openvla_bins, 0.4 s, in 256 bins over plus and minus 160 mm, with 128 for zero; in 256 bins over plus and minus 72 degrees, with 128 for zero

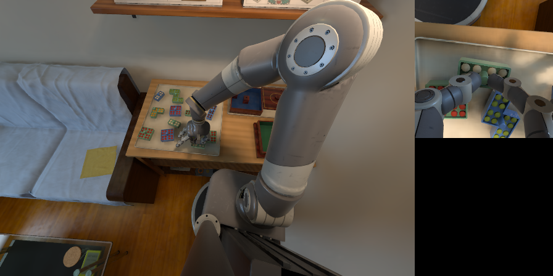R -50 20 772, -6 56 83, -100 -6 -3, 7, tips 0 -16 175, 30 110 169, 0 15 178, -30 109 169. Base. Camera 788, 0 -45 -89

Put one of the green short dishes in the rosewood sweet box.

219 126 109 128 126 126 0 128 128 128 128 124 130 128 128 128 128 124 131 128 128 128
